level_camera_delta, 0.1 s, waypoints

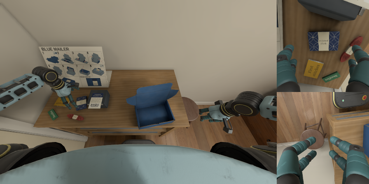R 381 515 155, 0 100 9, -99 0 11, 30, tips 18 -23 131, 19 23 131, -19 23 131, -19 -23 131. L -427 540 293, 0 100 0, 26 0 -97, 112, tips 19 70 128, 19 -71 129, -19 -71 128, -19 70 129. Base. Head 0 58. Camera 1426, 0 85 53, 100 0 0

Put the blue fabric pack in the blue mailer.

R500500500500500500501t500501500i500500500m500499500r500500500 L500500500500500500500i500501500m500501500r500500500 B500500500 E501500
